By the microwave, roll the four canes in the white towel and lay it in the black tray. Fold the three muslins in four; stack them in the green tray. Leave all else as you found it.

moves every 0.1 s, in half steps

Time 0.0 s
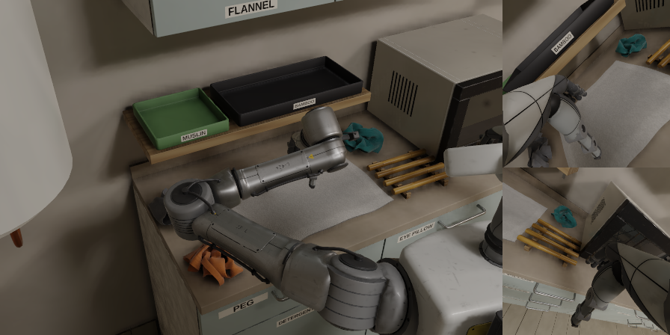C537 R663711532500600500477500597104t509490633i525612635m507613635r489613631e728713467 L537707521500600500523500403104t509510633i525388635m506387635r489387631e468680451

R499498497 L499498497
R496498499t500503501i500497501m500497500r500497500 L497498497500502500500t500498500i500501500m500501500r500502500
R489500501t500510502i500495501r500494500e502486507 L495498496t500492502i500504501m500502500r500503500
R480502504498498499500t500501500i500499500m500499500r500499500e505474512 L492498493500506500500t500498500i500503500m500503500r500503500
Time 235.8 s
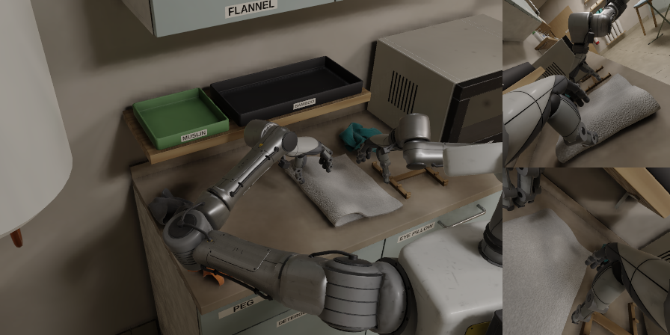C537 R591735558499600502455498589099t509493634i525609635m507609635r489609632e688690505 L544722536524596512414527456065t512490634i525409636m507409635r489408631e468697446

R514480496 L504500499t500502500i500498500m500498500r500498500
R520468496502498501500e518478497 L508500501499500504500t499505500i500495500m500495500r500495500
R527462496504496501500e525472495 L510502501498500506500t500502500i500499500m500498500r500499500
R531460495504494501500 L511502504498500506500t499505500i500495500m500495500r500495500
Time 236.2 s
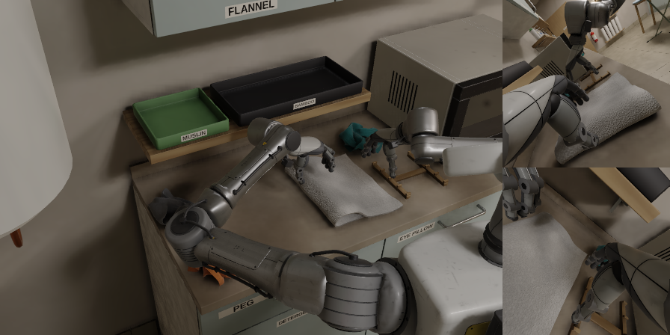C537 R595729558498600504453496588099t509493634i525609635m507609635r489609632e692686504 L545723537521597511413523456073t511494634i525405636m507404635r489404631e469696447

R535464496t500502500i500498500m499498500r500499500 L513504504498500506500t500502500i500498500m500498500r500498500
R533468494501494503500t500504501m499499500r500498500 L513506504498500508500t499505500i500495500m500495500r500495500
R533472494503492503500t500509502i500495501m500498500r500495500 L515506505497500510500t500502500i500498500m500498500r500498500
R540476492504490501500t500503500i500498500m500498500r500498500 L517506507495500509500t499505500i500495500m500495500r500495500
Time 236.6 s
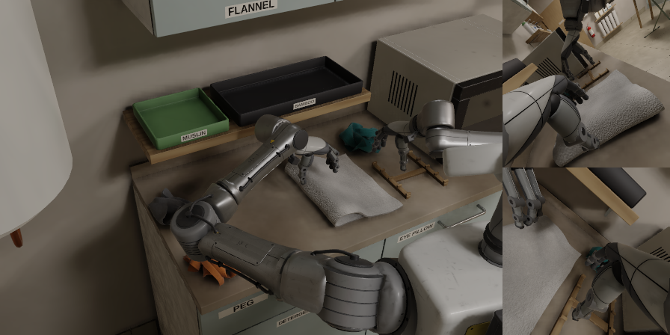C537 R601724557497600506450494586094t510497634i525606636m506607635r489607632e700682502 L547724538516598509412518455081t511498634i525400636m507400635r489400631e471695451

R542476493504488501500t499500500m500499500r500496500 L517508505496500507500t500503500i500497500m500498500r500497500
R547476492503484503500t499503500i500497500m500498500r500496500 L517510505498500508500t499505500i500494500m500495500r500495500
R547476490503482503500t500499499i500499500m500497500r500498500 L517510505498500508500t500502500i500497500m500497500r500497500
R549476491505482504500t500501499i500495500m500495500r500496500 L517510505498500508500t499505500i500495500m500494500r500495500e520490523
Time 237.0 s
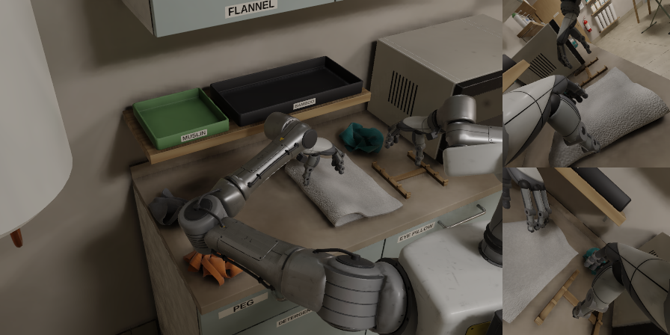C537 R612718556494599508440490579088t510500634i525603636m506604635r489603632e710678496 L551727540510599505411512455091t510503634i525394636m507395635r489395631e475695455

R549478491505482504500t500500499m500495500r500496500 L513510506498500508500t500503500i499498500m500497500r500497500
R547478490503480503500t501504500i500496500m500495500 L511510504498500508500t499505500i499495500m500495500r500495500
R545480489503480503500t501505500i500496500m500495500r500496500 L512512502496500505500t499507498i500494498m500493499r500493499
R541482490503482503500t501505500i500496500m500495500r500496500 L511512504499500504500t499509496i500491496m500490497r500490497
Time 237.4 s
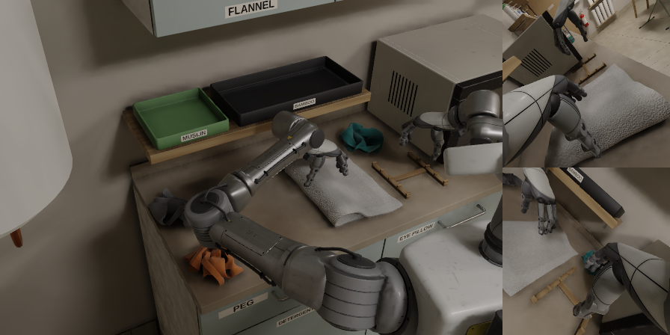C537 R622714555490599510429486569078t511503634i525597636m506598635r489598632e720673488 L554729541506600503411506455104t509510633i525388635m507388635r489387631e478693458

R538484491501484503500t501505500i500496500m500495500r500496500 L510514503499500504500t499510495i500490495m500489495r500489495
R532486493501486503500t501505500i500496500m500495500r500496500 L508516502t499511494i500489493m500489493r500491494
R525488493501488503500t501505500i500496500m500495500r500495500 L508520502499500502500t499510495i500490494m500491494r500491494
R518492495501492503500t501505500i500496500m500495500r500495500 L506520502499500502500t499507497i500494496
